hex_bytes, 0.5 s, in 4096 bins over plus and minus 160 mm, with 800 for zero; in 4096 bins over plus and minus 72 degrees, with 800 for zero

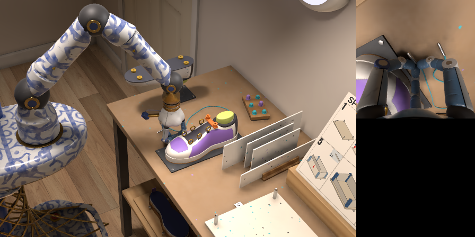R -2 1308 1433, 0 100 0, 42 0 91, 1, tips 0 -10 132, 11 6 132, -3 2 132. Base. Camera 1313, 1 65 76, 100 -2 0

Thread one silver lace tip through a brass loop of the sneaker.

8067FF5B9800800800FFF80081B7F17DA7F27E68207E97E3800800800
